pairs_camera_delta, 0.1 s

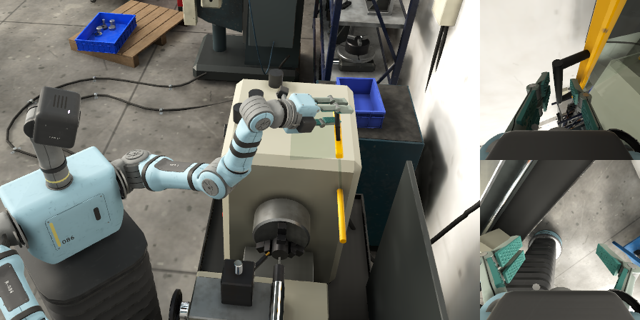R -302 643 1018, 0 74 67, -78 42 -47, 120. L 234 -111 1133, 86 -5 51, -35 67 66, 36. Camera 2286, 0 -74 -67

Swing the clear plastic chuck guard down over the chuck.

R: position x=+1 y=+0 z=+0 | L: position x=+1 y=+0 z=+1 grip=-28
